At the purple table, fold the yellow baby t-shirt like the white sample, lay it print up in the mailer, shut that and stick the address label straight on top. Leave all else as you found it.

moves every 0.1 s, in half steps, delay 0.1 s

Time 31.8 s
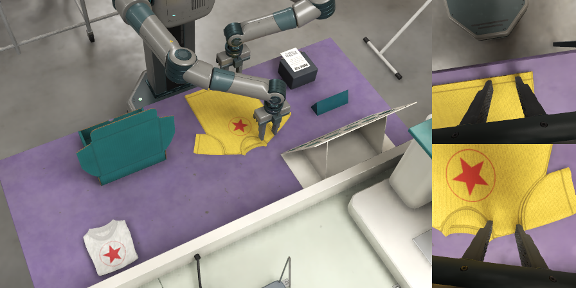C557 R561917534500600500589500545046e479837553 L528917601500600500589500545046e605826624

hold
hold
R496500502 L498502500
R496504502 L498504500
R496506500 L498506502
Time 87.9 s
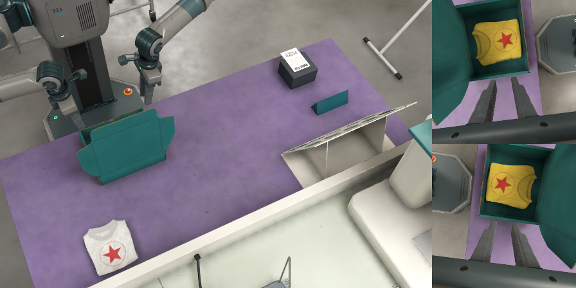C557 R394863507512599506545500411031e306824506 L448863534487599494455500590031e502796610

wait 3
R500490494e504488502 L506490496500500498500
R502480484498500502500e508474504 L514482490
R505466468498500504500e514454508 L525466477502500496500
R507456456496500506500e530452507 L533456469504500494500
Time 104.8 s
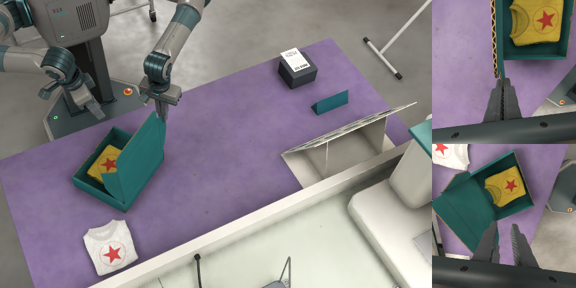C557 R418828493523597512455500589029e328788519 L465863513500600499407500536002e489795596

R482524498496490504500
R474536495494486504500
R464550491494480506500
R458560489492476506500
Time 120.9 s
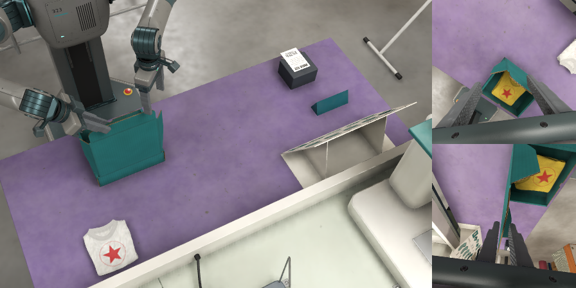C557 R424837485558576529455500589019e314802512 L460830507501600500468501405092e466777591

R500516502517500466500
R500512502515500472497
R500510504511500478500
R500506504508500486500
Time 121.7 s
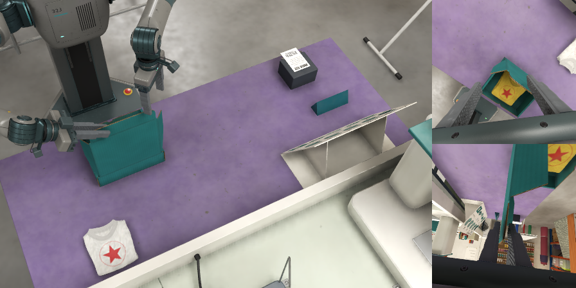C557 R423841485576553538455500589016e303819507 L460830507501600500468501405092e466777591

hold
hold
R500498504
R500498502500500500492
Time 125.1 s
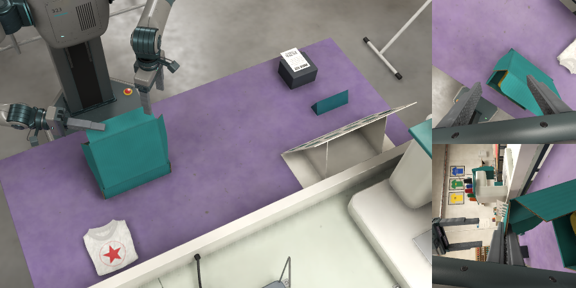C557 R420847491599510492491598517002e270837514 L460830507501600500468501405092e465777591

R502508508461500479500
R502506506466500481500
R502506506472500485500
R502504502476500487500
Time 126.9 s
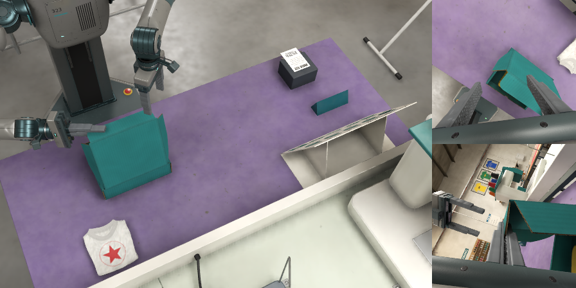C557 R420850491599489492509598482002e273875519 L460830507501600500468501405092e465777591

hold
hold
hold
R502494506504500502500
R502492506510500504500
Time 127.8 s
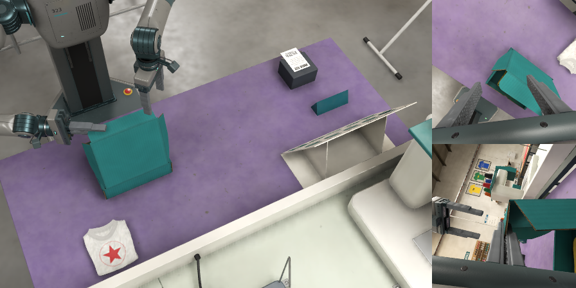C557 R421849492600496491504600494002e271863516 L460830507501600500468501405092e465777591

R500486506539500521500e504466492
R502486504539500521500e514470490
R502486504536500519500
R502486504534500517500
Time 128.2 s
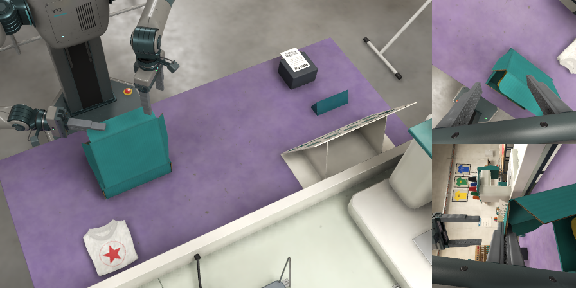C557 R420847492599510492492598516002e271853515 L460830507501600500468501405092e465777591

R502490504528500515500
R502490504524500511512
R502492502522500511500
R502490502524500513514
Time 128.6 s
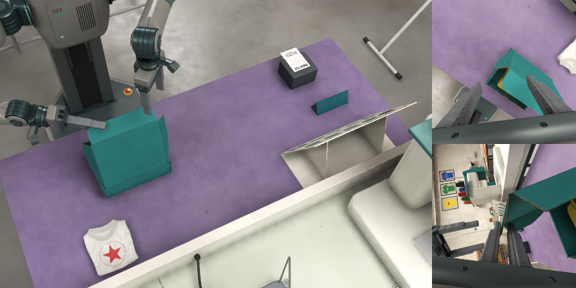C557 R421846491598519494484593533014e273849513 L460830507501600500468501405092e465778591

R498490500524500513500
R492488500522500511500
R480488502516500510500
R470486503510500506503
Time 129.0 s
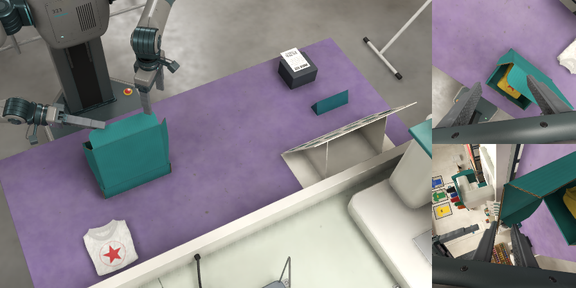C557 R420844491596527498477586546029e274845512 L460830507501600500468501405092e465778591

R454482501506500504500
R440476501506500504500
R430472502506500504500
R428472502506500504504
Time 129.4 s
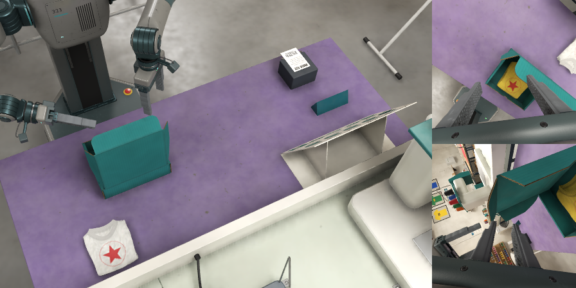C557 R412841491596529499475583550032e270844514 L460830507501600500468501405092e465778591

R440476503
R456482503504500502500
R476488505
hold
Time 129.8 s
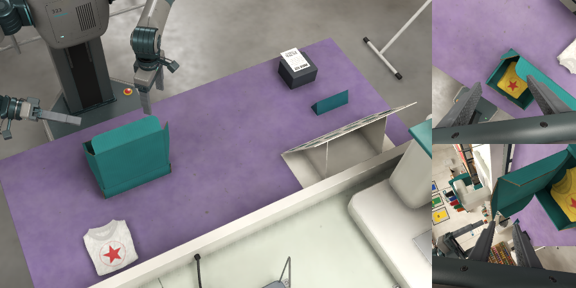C557 R402838491595531500474581552036e262843518 L460829507501600500468501405092e465778591

hold
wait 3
R500498500
R500500500
R500500500
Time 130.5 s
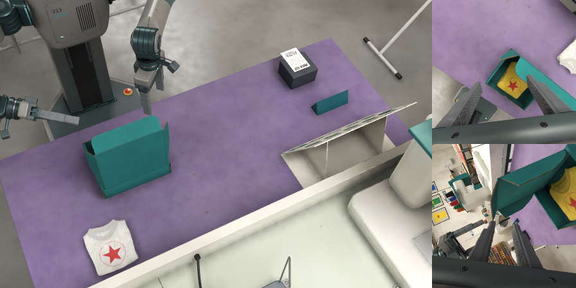C557 R401837491595531500474581552036e261843519 L460830507501600500468501405092e465778591

hold
hold
R502496500500500502504 L502498502498500502497
R502496498498500506508
R504494494496498510500 L506500498496500502500
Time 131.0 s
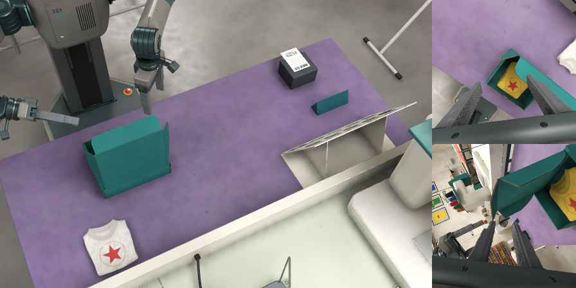C557 R401838490595531500474581552040e261843519 L460830507501600500468500405091e465778591

R506494492492498516504 L508500496494500500500
R508492486490500520500 L510500492492500500500
R510492484489500526504 L510498490490500500497
R511490478489500530500 L512498488490500502500
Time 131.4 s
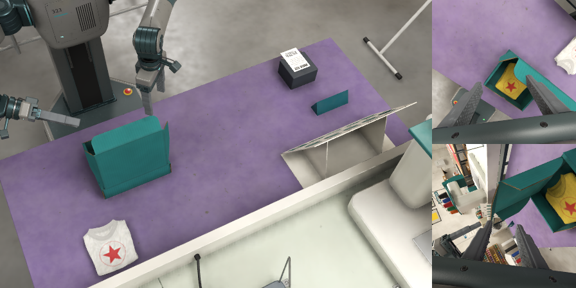C557 R401837488592538500467580550048e264839517 L461830505500600497468498405089e466778591

R511490476487500534504 L512500486488502502500
R513490472485500536500 L514500486488502502500
R513490470485498538504 L516502484486502502497
R513488470485498540500 L516500484486500502500
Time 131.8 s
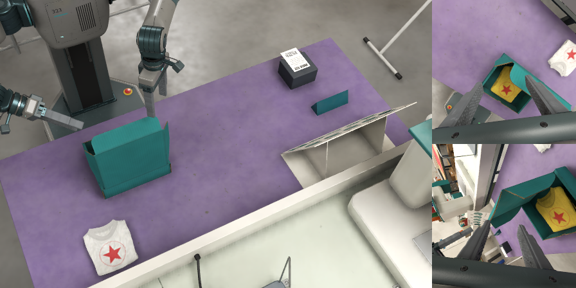C557 R403836484584555497452576544056e273831513 L463830502499600491468491406086e469778593

R513488470483498542504 L516500482486500502500
R513488470483498542500 L516500482486500502500
R513488468483498542504e592426492 L518502484486502502497
R513488468485500542500 L516502484486502502500
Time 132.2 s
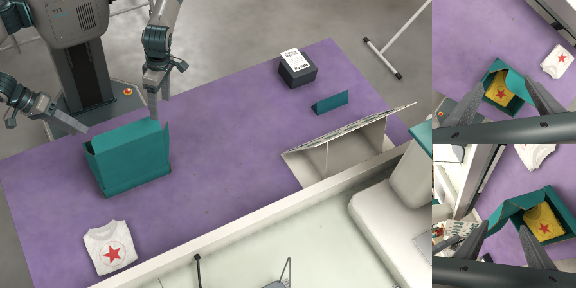C557 R405834478568573492434566536064e286820510 L465830499497599484468484407083e472778594

R513488468485500540504 L516502484488502502500
R513490472487498538500 L514502486488500502500
R511490472489498536504 L514502486490500500497
R511490476491498534500 L510502488490500500500
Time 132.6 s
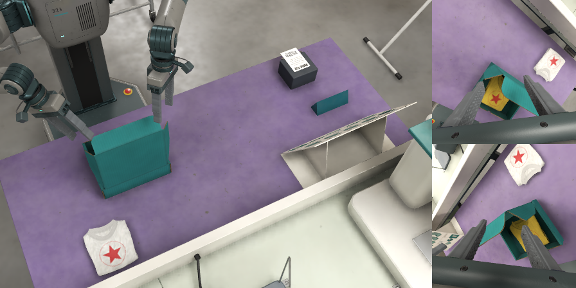C557 R407833472549586487420551531072e301808510 L468831495496597476467476409080e475779596

R509492478493498530504 L508502490492502500500
R510494482495496526500 L506502492
R508496484496496520500 L506504494496500500500
R508502490500498516500 L504508496498500502500
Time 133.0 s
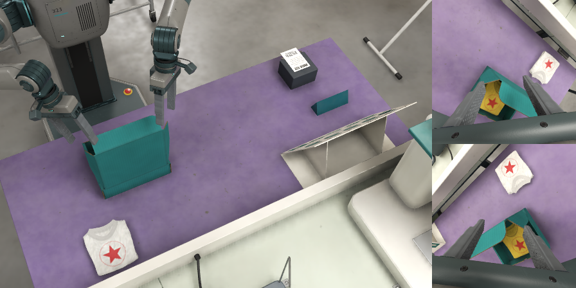C557 R409832468533593484411536528080e315801512 L470832493495596472467472410077e477780597

R508510492504500512500 L502514498502500502497
R512522496508500510500 L500524500506500504497
R514532496510500508500 L500532500508500504500
R514542498512500506500 L500540500510500506500
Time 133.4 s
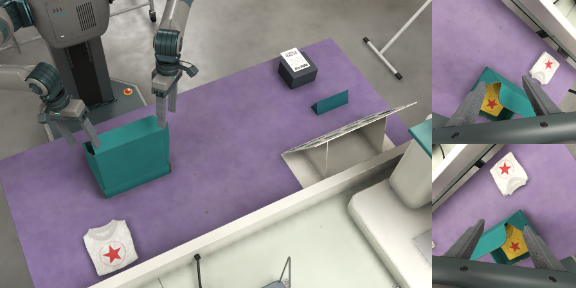C557 R411833466525596486408528527080e324800513 L470834492494596472467472410074e477781595

R514548500512500504500 L500542502510500506500
R510548502512500504500 L500544502510500506500
R508548502512500504500 L498544502510500504500
R504546504510502504500 L498546502510500504500
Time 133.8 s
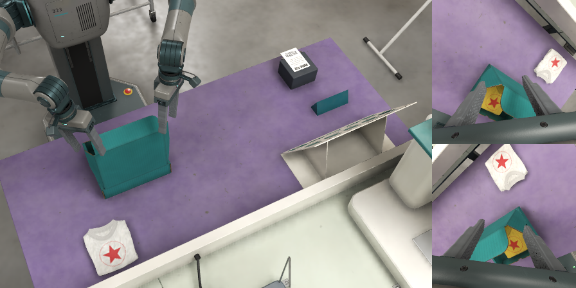C557 R413841465522597494407523529080e330804512 L471841492491597478468477408074e477786592

R502550504510502504497 L498546504510500504497
R500552502508500504500 L500550504508500504497
R500554502508500504500 L500552504508500504500
R500552502508500504500 L500552504508500504500
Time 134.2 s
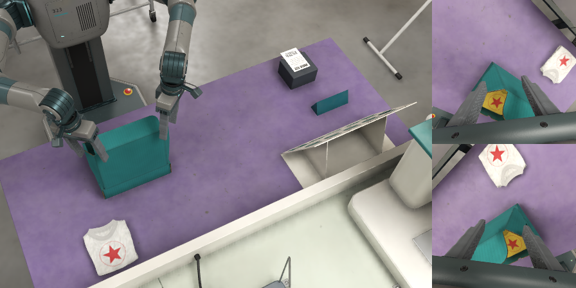C557 R414850465520598500407519531077e333808511 L470849491489598484468481407071e477791588

R500546504506500504497 L500550504506500504500e493534472
R498538504504500504500 L498538502504500504500
R498526504502500502500 L498526502504500502497
R500512504 L496512504502500500497
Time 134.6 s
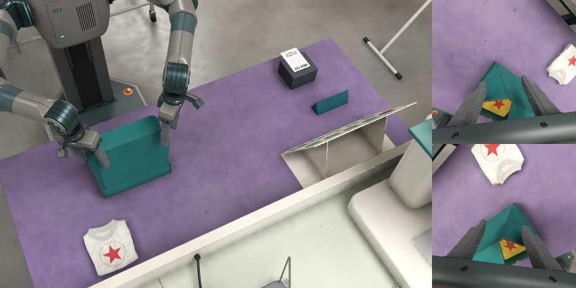C557 R414859465518598504406516531074e334813510 L471858491487598488469484406071e477796585

R500504506 L494504506
R502500510 L490500506
R504498516500500500495 L488498508500500500497
R506498518 L484498506
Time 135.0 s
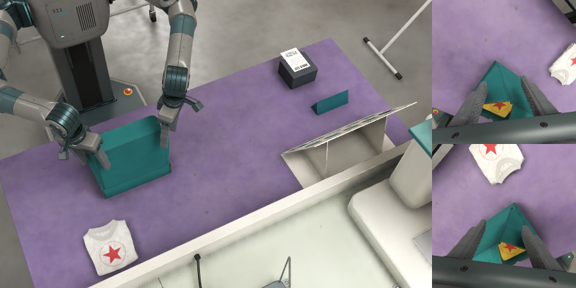C557 R414860465517598504406515532074e334814510 L470860492486598489469485406068e477796585

R508498518500500500489 L482498506500500500497
R508498516 L480498504
R510498516500500500484 L478498505500500500496
R510496516 L480498504
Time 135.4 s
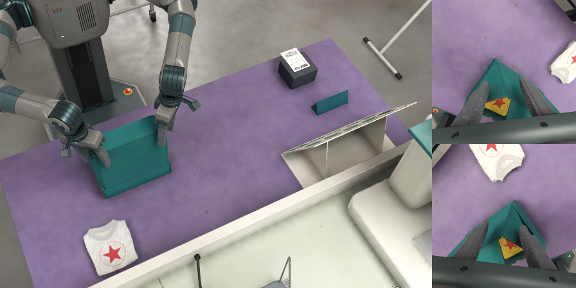C557 R416861468517598504406515532063e334814510 L467860492487599489469486406062e477795585

R510496514500500500494 L480498504500500502495
R510498512 L482498502
R510498512 L484498502
L486500502
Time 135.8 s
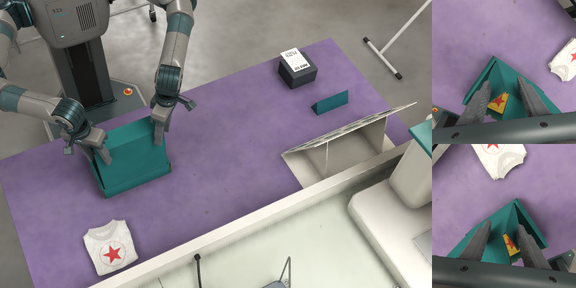C557 R417860469517598504406515532052e335814510 L464860492486599490469486406054e476795585

R504498508
L494498502
hold
hold
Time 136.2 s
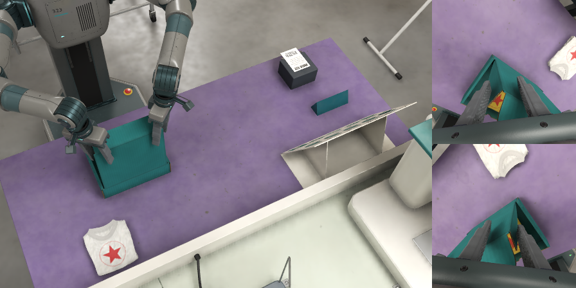C557 R418861470517598504406515532052e335814510 L463860492486599490469486406054e476794585

hold
R500498504500500498500 L498498504498500500500
R498498508498500498500 L496498508496500498500
R494498512496500496500 L494500514492498496500
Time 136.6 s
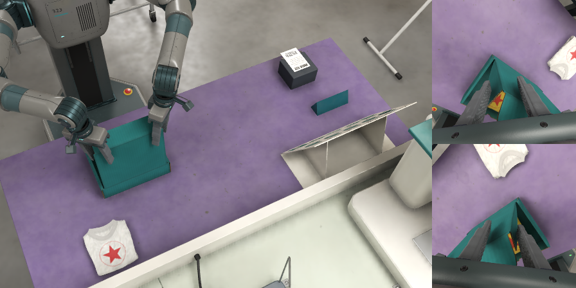C557 R418861470517598504406515531052e335814510 L463860492486598490468486406054e476794585

R490500518492500494500 L490500518490498496500
R487502526488500492500 L489502526486500494500
R485504530484500490500 L485504530484500492500
R483508536482500490500 L481508536480500490500
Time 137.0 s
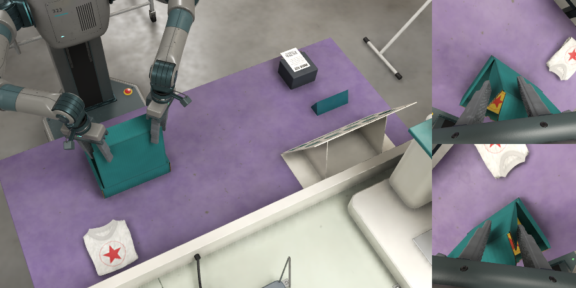C557 R417861473519598500407519531052e329814509 L462861495489598484468482407054e480790590

R481510540478500489500 L479510541478500491500
R479514543478500489500 L479512543478500491500
R479516545478500487500 L479514543478500489500
R479518543478500487500 L479518543476500489500e523478545
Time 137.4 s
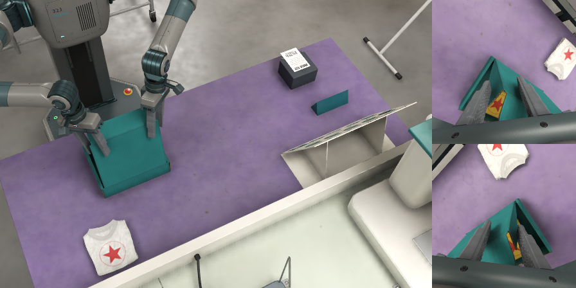C557 R414863479525596487408528528052e316815508 L459863501495596472467472410054e485783601

R479520543478500487500e440508501 L479520543476500489500e529492541
R481524540476500489500 L479524541476500489500e533504535
R483526540478500489500 L481524538476500489500e531508527
R483528538478500489500 L481526536478500491500e528514519
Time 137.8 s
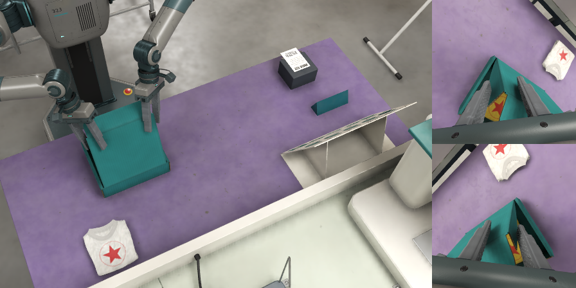C557 R411866485532591474411539523053e305816508 L455866508502591459465462415054e489779609

R483530536480500488500 L481528534478500491500e530524513
R483532534480498490500 L483532532480500490500e532534507
R485534532482498490500 L483532532480502490500e528534501
R485536530482498492500 L485534530482502492500e528544495
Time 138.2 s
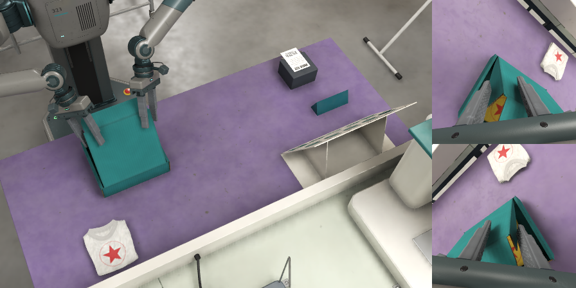C557 R408871491538584462414547518053e298818508 L452871514508584447462454420054e494782613

R487538530484500490500 L485536528482500492500e534556491
R487538528482500490500 L485538526482500492500e538572485
R489540526482500490500 L487538524480500492500e538582483
R491540524482500492500 L487538522480500490500e535588479
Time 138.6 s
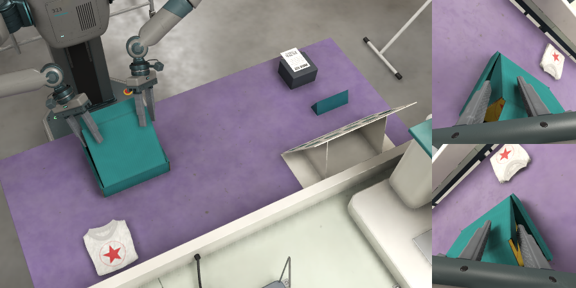C557 R405877496543577453417554512053e294823508 L450877518512578438459447426054e499790612

R491542522484500492500 L488538520482500490500e535598479
R492538518484500492500 L488536516482500492500e530598479
R492536516486500492500 L490534514484500494500e528596483
R494530512488500494500 L492528512486500494500e520582486
